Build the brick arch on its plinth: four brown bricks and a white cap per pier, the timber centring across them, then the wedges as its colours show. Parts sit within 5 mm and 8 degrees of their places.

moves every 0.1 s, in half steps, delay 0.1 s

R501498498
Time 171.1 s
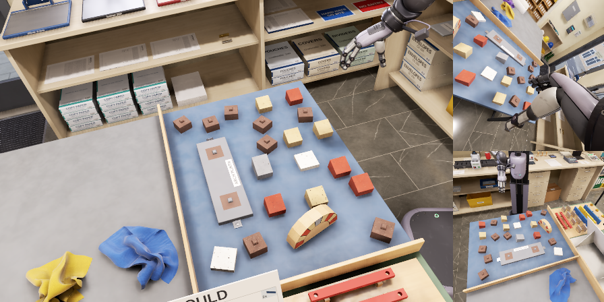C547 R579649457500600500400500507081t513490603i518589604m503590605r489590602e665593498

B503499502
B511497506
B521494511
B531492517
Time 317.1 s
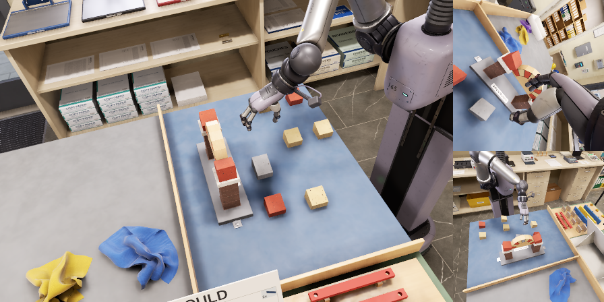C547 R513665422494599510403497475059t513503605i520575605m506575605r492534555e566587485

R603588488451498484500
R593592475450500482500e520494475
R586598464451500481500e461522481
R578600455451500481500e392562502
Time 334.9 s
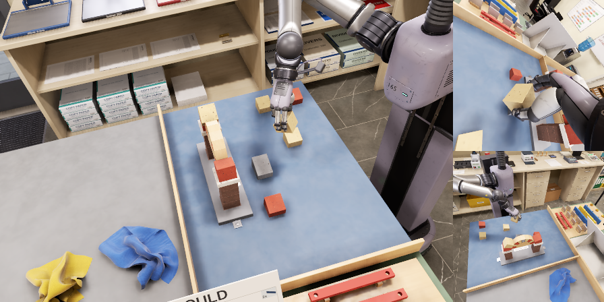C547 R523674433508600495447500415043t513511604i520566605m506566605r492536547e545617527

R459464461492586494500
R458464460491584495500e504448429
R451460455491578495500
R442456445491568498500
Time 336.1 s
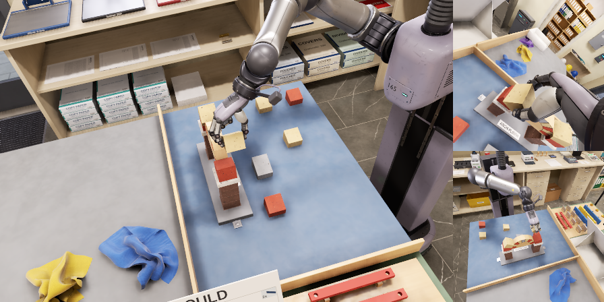C547 R485659399505598483403501475043t512511605i520566605m506566605r492536547e540613481

R481530495
R493520502t503523496i499490499
hold
hold
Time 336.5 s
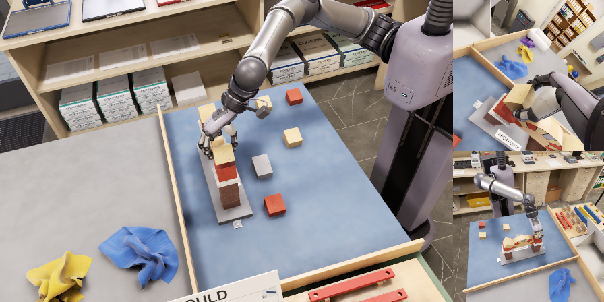C547 R482663399505598483403500474043t512511605i520566605m506566605r492536547e539615479

hold
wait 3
R504496501
R506496502
hold
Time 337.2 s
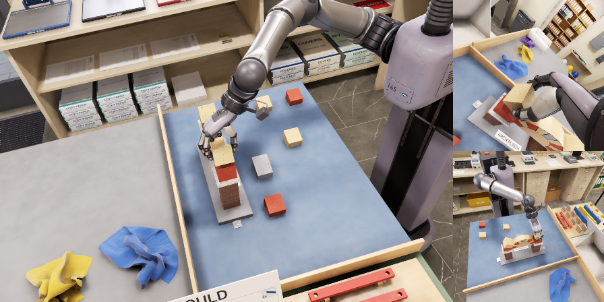C547 R482663399505598483403500474043t513511605i520566605m506566605r492536547e539615479

hold
hold
R502508504
R499518507500498500500
R500524510
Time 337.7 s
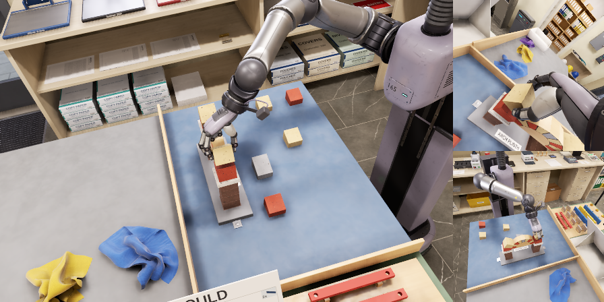C547 R482665400505598483403500474043t513511605i520566605m506566605r492536547e539615480

R500522510
R501518508
R502514504
R503508503
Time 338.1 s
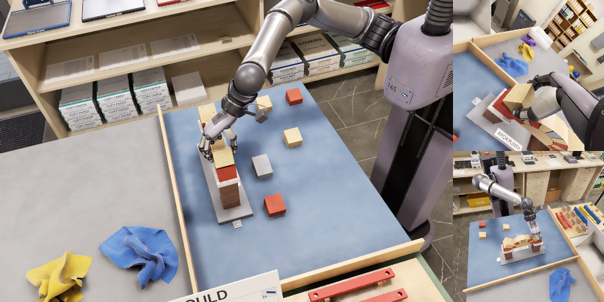C547 R481668401505598483404500473043t513511605i520566605m506566605r492536547e538616481

hold
hold
hold
Rt500512498i500494499m499494499
R503496500t499500500i500499500m500499500
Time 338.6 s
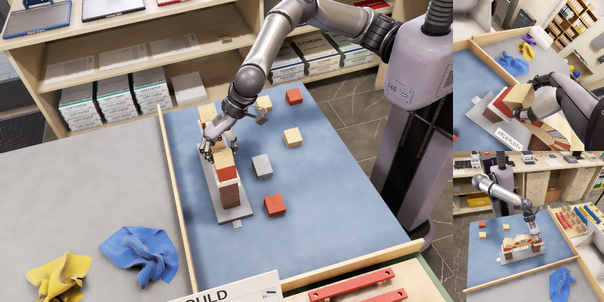C547 R481669401505598483404500473044t513510605i520567605m505566605r492536547e538616481

R503494500t500499500i500502500m500501500
R503490500t500498500i500503500m500503500
R503474500t500497500i500504500m500504500
R503452500t500493500i500507500m500508500r500499502
R507420501t500494500r500499504e510480503
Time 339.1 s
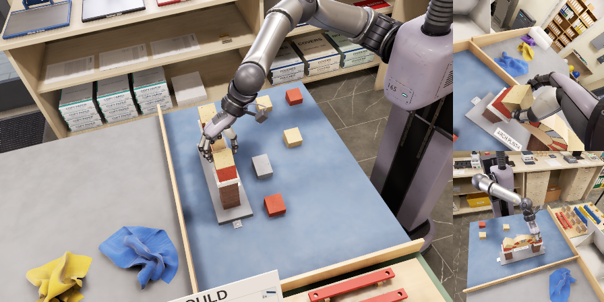C547 R481664401505598483404500474056t513504605i520573605m505573605r492535548e538615481

R516398500499500502500t500497500r500499505e513472506
R543398501494500501500r500499505
R573422505490500497500m500499500r500499505
R595472513485500496500t500501500m500499500
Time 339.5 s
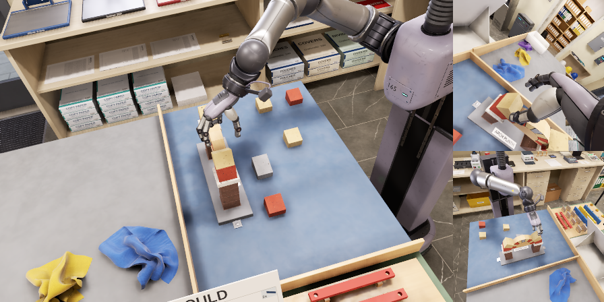C547 R487650401505598480404499474060t513503605i520575605m505576605r492534554e541609485

R601522518484500495500
R590572519481502495500e502492567
R576606518481502495500e493510553
R557628513479500494500
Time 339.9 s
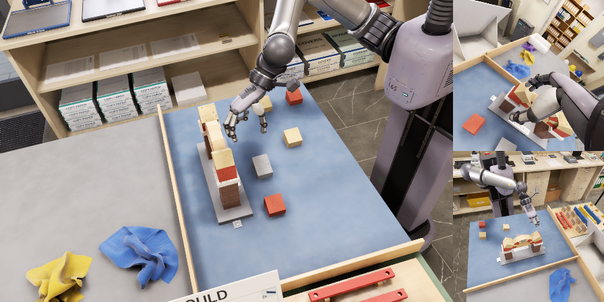C547 R503661405507595468403499475059t513503605i520575605m505575605r492533556e543606496

R545638508479500494500
R536642501479500494500e469548503
R531642494479500494500e461564494
R524630486482500493500e458576489
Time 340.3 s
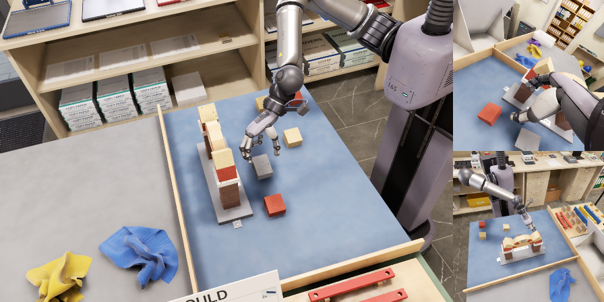C547 R509682405510591459403499475059t513503605i520575605m505575605r492533556e538613497

R521612481484500495500e463578482
R515584479488500496500
R511560480
R507534485
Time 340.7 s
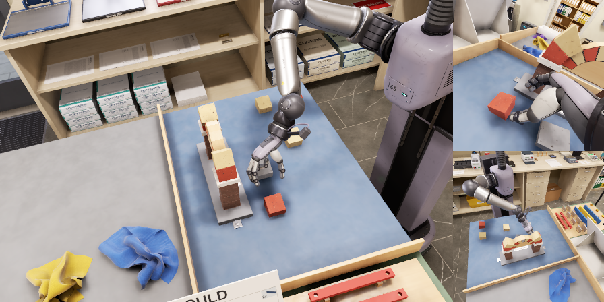C547 R511699401513587452403500475059t513503605i520575605m505575605r492533556e532625494

R505518491
R502506494
hold
hold
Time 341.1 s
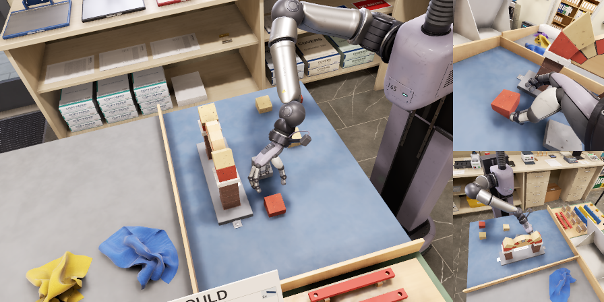C547 R511701400513587452403500475059t513503605i520575605m505575605r492533556e532627493

hold
hold
hold
R501500498
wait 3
R505514491
R507530482499498502500
R510546472
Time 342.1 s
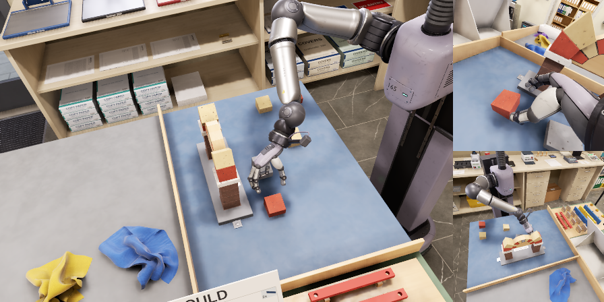C547 R512703399513587452403500474059t513503605i520575605m505575605r492533556e531628491

R510554469
R510548472
R508536478500500500500t500503500i500496500m500496500
R506522487t500511500i500488500m500488500
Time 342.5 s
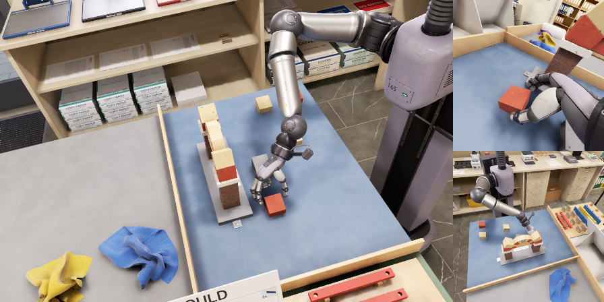C547 R513712394513587451403499474058t513504605i520574605m505574605r492533556e530635486

R505512494t500511500i500488500m500488500
R503504497t500511500i500488500m500488500
Rt500503500i499499500m500499500
Rt501512498i499496499m500496498r500500498
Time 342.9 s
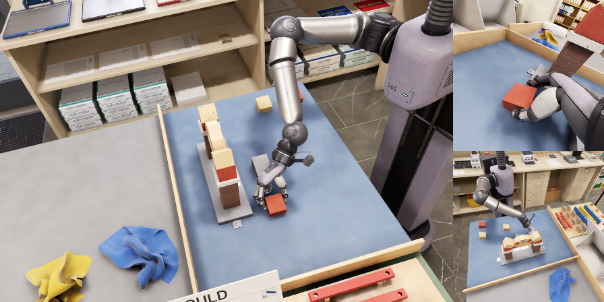C547 R513713393513586451403499474044t513508605i521565606m506565606r492533556e530636485

Rt501521496i499493498m499493497
Rt501523496i499491498m499491497r500500497
Rt501523496i499488498m500488497
Rr500500498
Rr500500498
Rr500500498
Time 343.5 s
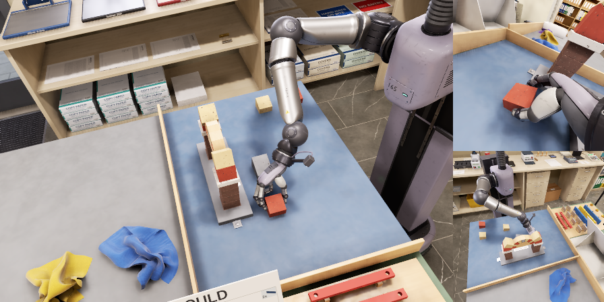C547 R513713393513586451403500474043t513510604i520566605m506565605r492534551e530636485

hold
Rr500500498
hold
R503488500
R503468500r500501499
R501432498503500503500
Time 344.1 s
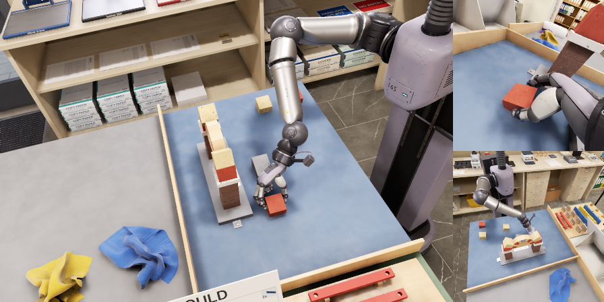C547 R513711393513587452403500474043t513510605i520565605m506565605r492534549e530635485

R500394500507500504500
R499364504515500504500r500501499
R496346507522500505500
R491340511528500507500
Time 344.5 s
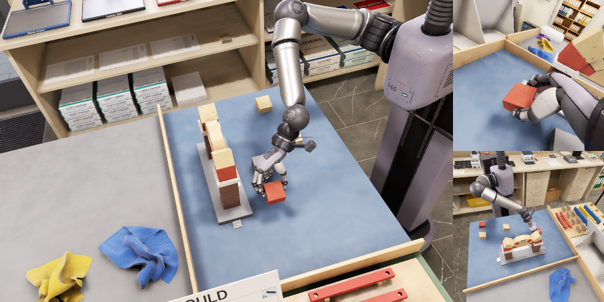C547 R512688394510591460403499474043t512510605i520565605m506565605r492535548e535619486

R486342517529500508500r499501499e548412511
R480346525531500507500e539436516
R472350534531500507500e532452518
R459358547532500508500e527464517
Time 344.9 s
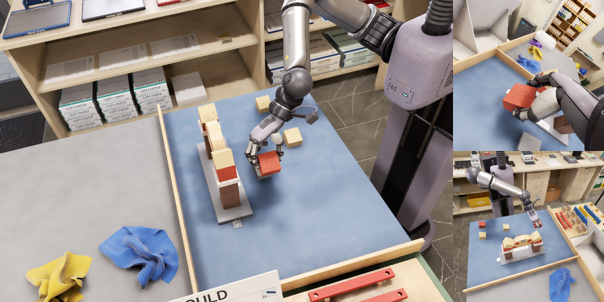C547 R508666399506596474403499475043t513510605i520565605m506565605r491536547e543606489

R446370559532498508500e520474516
R432394574532498508500e512484520
R417426589532500508500e502494523
R408462600532500508500e494506526
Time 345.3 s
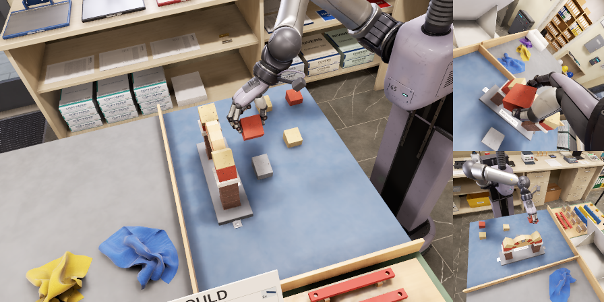C547 R495646413501600495403499474043t513510605i520565605m506565605r491536547e545603492

R401498605532500508500
R404524602529500508500
R413540594528500507500
R428544578522500508500
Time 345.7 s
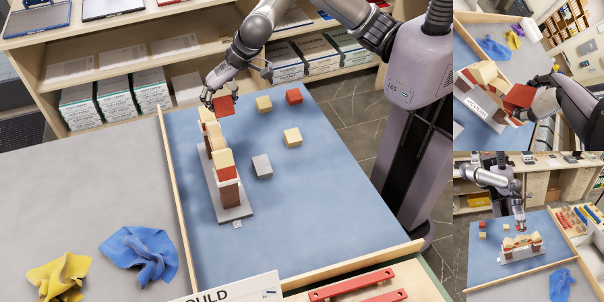C547 R480649429497599510403500474043t513510605i520565605m506565605r491536547e543606496

R448538558515500504500
R467530537e486520514
R485520519
R495510506
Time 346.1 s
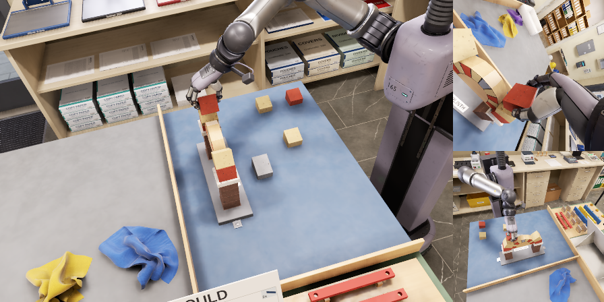C547 R472655437496599517403500474043t513510605i520565605m506565605r491536547e541609498

hold
hold
hold
R503512500502502501500
R504526498
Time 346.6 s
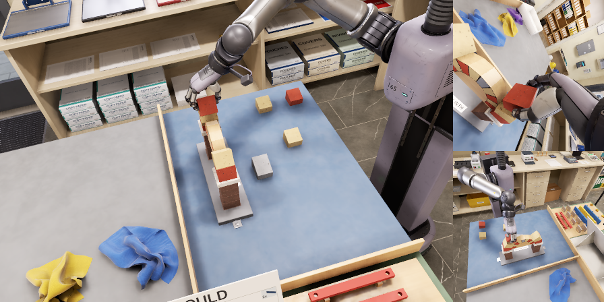C547 R472656438495599517403500474043t513510605i520565605m506565605r491536547e540609498

R504532498500502500500
R504528498
R504518501t503523496
hold
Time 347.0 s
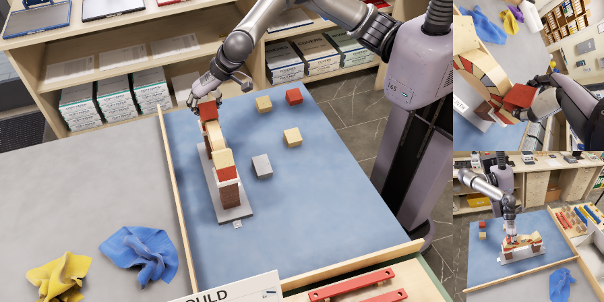C547 R472661438496598517403500475043t513510605i520565605m506565605r491536547e540610498

R504502498
hold
hold
hold
Rt501518497i499492499m499492498
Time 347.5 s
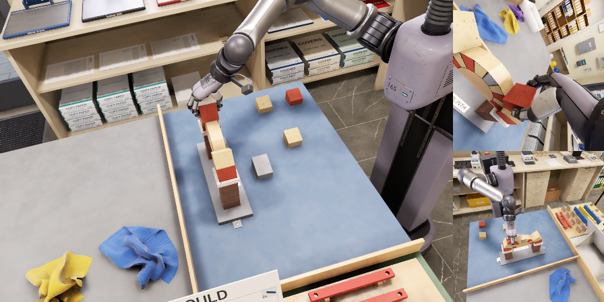C547 R472662438496599517403500475043t513510605i520566605m505566605r491536547e540610498

R503496500t500506500i500497500m500497500
R503494500t500499500i500501500m500501500
R503490500t500498500i500502500m500502500
R503472500t500497500i500503500m500503500
R506448499t500496500i500504500m500504500
R514422509500496500500t500494500i500508500m500508500r500499504e514482511
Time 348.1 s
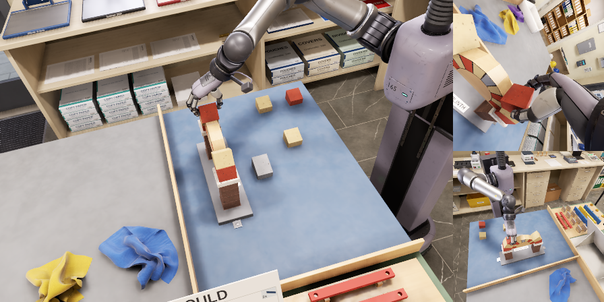C547 R472659438496599517403500475050t513506605i520569605m506569605r491536547e540609498

R526412521502490501500t500496500e519478534
R544436544502472501500r500499504e522486577
R563472562504450501500r501499504e525504618
R572504569504432501500r501499504e523530640
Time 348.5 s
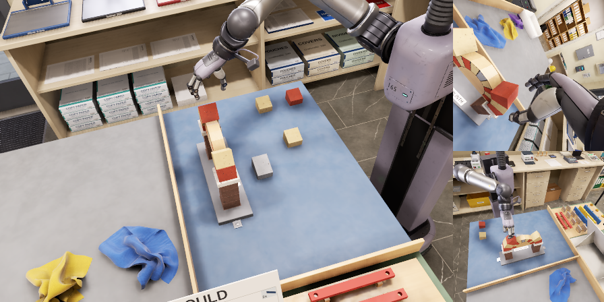C547 R478648444493598517408500461061t513502605i520575605m506575605r491535552e544607509

R572520569503422503500i499499500m500499500r500499504
R569530564503418503500t500505500i499497500m500497500r500500501
R566536562503418503500t500502500i500499500m499500500r500500501
R564540560503418503500i500501500m500501500
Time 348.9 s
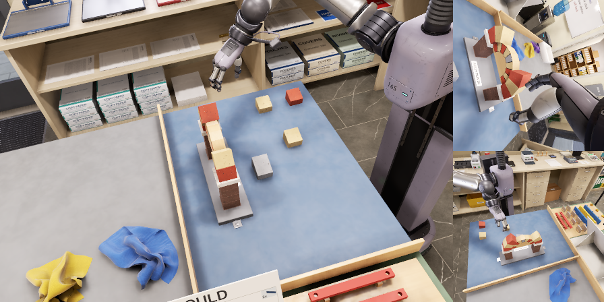C547 R489652456484598513435500424057t513505605i520574605m505574605r492534555e548617532

R564540560503418503500
R563542562502418504500i500501500
R562542561503418505500
R562544561502416504500
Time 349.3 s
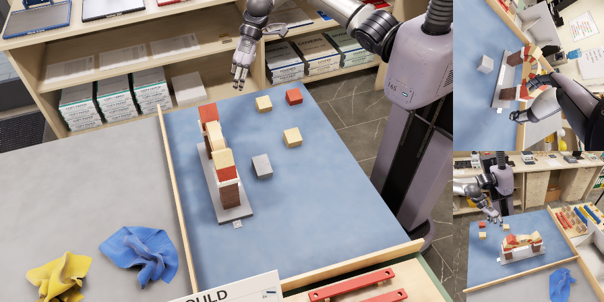C547 R500659466477597505478500402058t513504605i520575605m506575605r492534555e553634546

R560546559502416504500
R559546561500416503500
R559548561500418503500
R559548561499418504500
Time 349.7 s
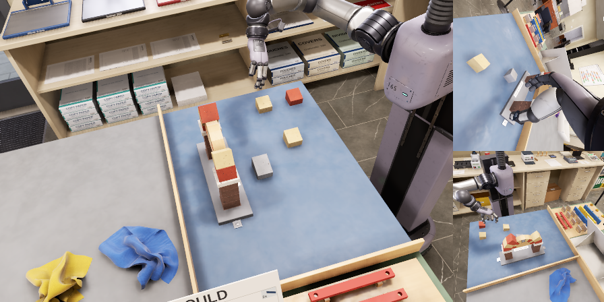C547 R511668478475596491532500405058t513504605i520575605m506575605r492534555e559648553

R557550560499418504500
R556550561500416503500
R556550561500416503500
R554550560499416502500
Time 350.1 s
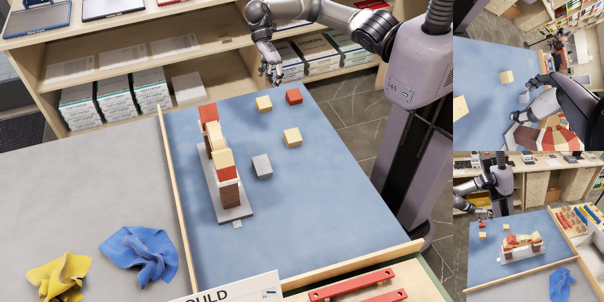C547 R519676486478595480569500428058t513504605i520575605m506575605r492534555e563657555

R554550560499418502500
R553552559499418502500
R553554559500418500500e519512508
R553554559498416499500e518502510
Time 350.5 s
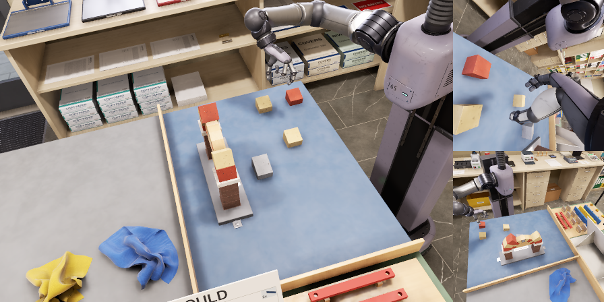C547 R529685496489595470595501468058t513504605i520575605m506575605r492534555e567662556

R551554557498418499500e521496512
R548552552497424500500e518480512
R545550547497432500500e523472516
R536548538498452499500e521474515
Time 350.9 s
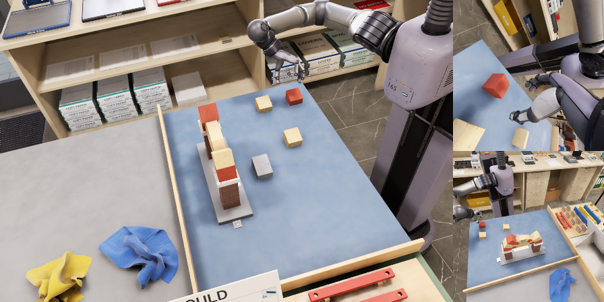C547 R538694506504594466599501513058t513504605i520575605m506575605r492534555e570659558

R528542528498472499500e522490511
R517530517e518498507
R509518508
R504510501
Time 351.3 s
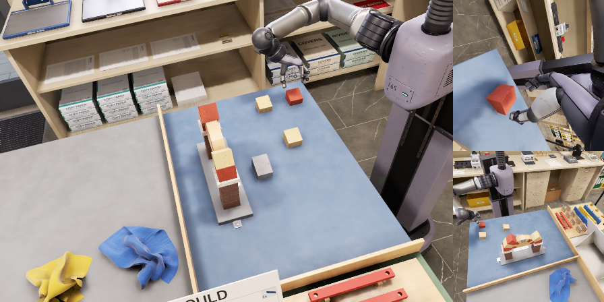C547 R541700510508594466597500525058t513504605i520575605m506575605r492534555e574658560

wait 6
R500500497
hold
hold
hold
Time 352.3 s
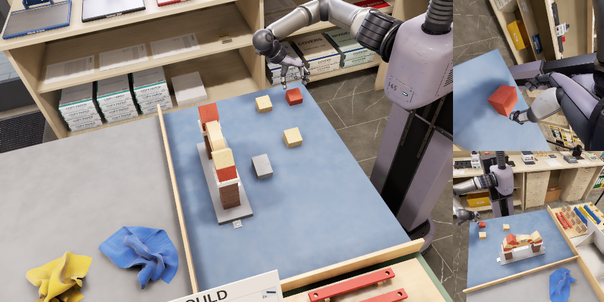C547 R541701510508594466597500525058t513504605i520575605m506575605r492534555e574658560

R499522494503498500500
R498546493
R498560493
R498558496t500504500i500496500m500496500
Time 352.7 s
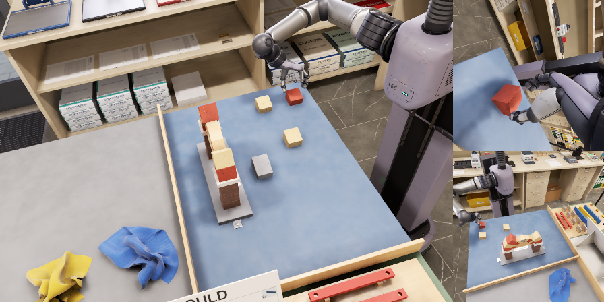C547 R541707509509594468597500526058t513504605i520575605m506575605r492534555e572657559

R501544498t500511500i500488500m500488500
R501528498t500511500i500488500m500488500
Rt500510500i500488500m500488500
Rt500503500i500499500m500499500
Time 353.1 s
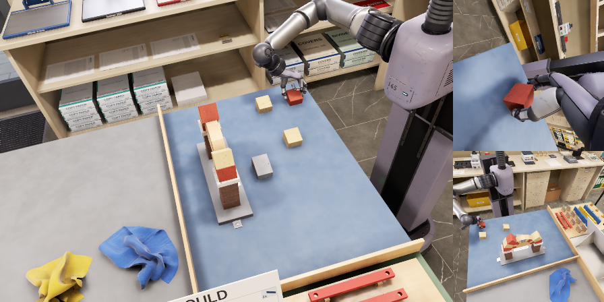C547 R541713509509594468597500526044t512509605i520566606m506566606r492534555e571657559

Rt501513498i499497499m499497498r500500498
Rt502522496i499493499m499493497
Rt502522496i499491499m500491498r500500497
Rt503522495i499488498m500488497
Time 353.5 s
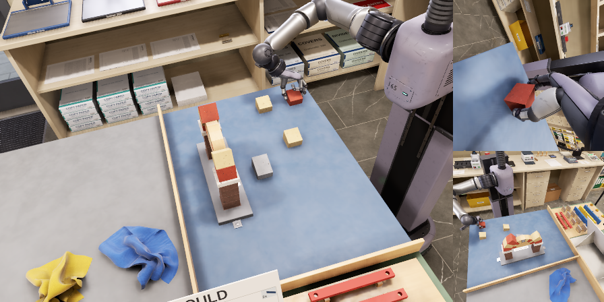C547 R541713509509594468597500526043t512512604i520567605m505567605r492534553e571657559

Rr500500498
Rr500500498
Rr500500498
hold
Rt503523496m500489498r500500498
R501496498
R500480497
R496460492500502500500r500501498
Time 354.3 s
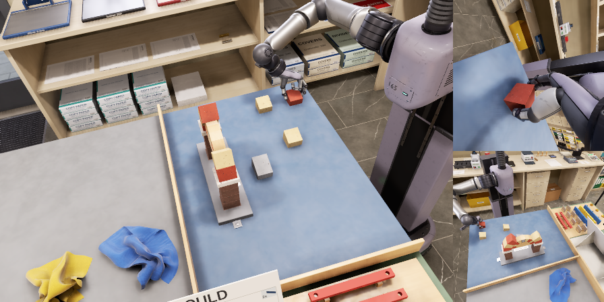C547 R541713509509594468597500526043t513511604i520566605m506566605r492534549e571657559

R487432474502512501500
R477412453506524502500
R468408435509542502500
R464414427513556500500t501523495r500501500
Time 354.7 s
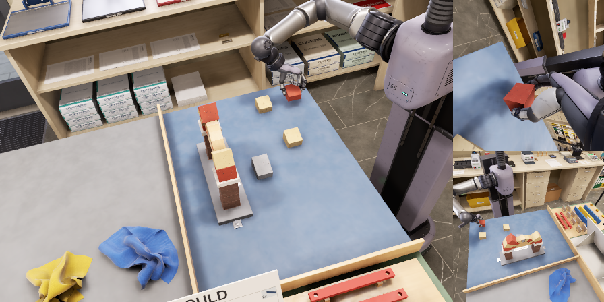C547 R538702504505595469598500518043t514511604i520566605m506566605r492535547e568655558

R461424424514568499500
R461430424514572499500
R460436423515576497500
R460438423517576495500
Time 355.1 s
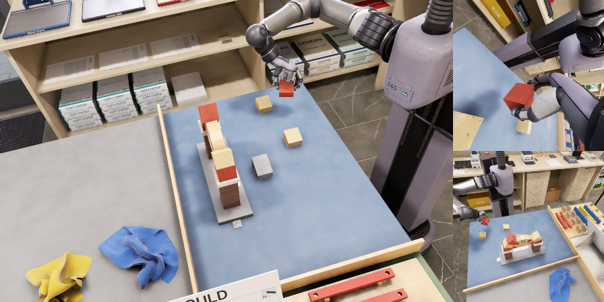C547 R531689492495597477598500479043t514511604i520566605m506566605r492536547e561650554

R459440420515576494500
R458440419513576493500
R458442419510576490500
R455444419510576490500t500522495
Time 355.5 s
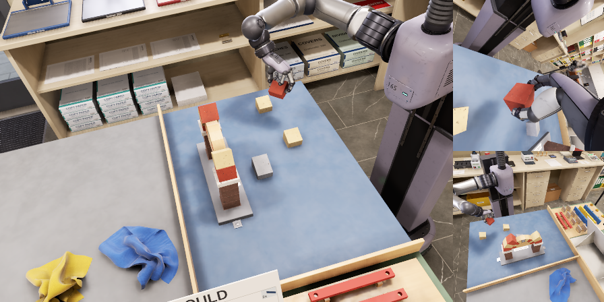C547 R523678477491599491575501434043t514511604i520566605m506566605r492536547e554644549

R455446419510576488500
R455446419509576486500e463462457
R453446418506574487500e466464457
R453448418504574485500
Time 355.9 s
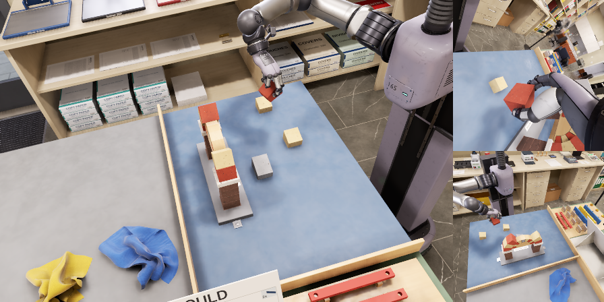C547 R516670466496600499544501410043t513511604i520566605m506566605r492536547e548637542

R452450420503576484500
R453452418501576486500
R452454420499576486500
R453454418497576485500
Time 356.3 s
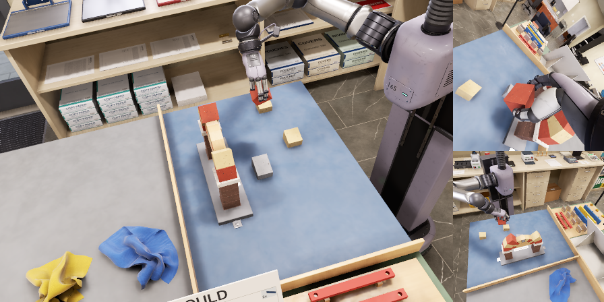C547 R506661450506600500496501400043t512511604i520566605m506566605r492536547e543629533

R450458418497576485500
R450458418494576485500
R450462418493576487500
R452464417492576488500e492456431
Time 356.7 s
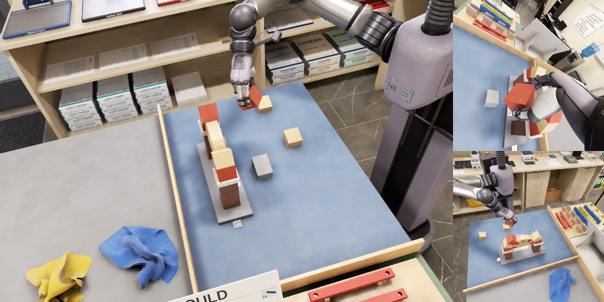C547 R499655438514599494458501409043t512511604i520566605m506566605r492536547e540620522

R452470417489576488500
R450474415488576490500
R450480415486576491500
R450488415485574493500
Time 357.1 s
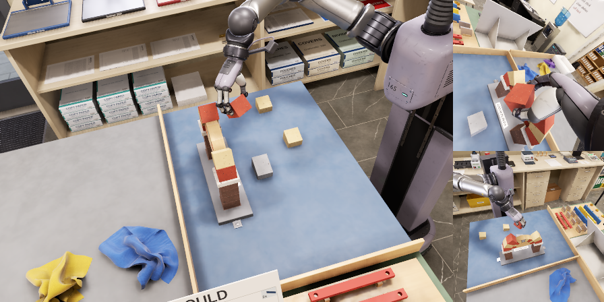C547 R490650423516597481423501436043t512511604i520566605m506566605r492536547e540613508

R455504419485566496500
R460520429488556498500
R469534449493538499500t502523496m499489497e496504435
R480538468496522499500
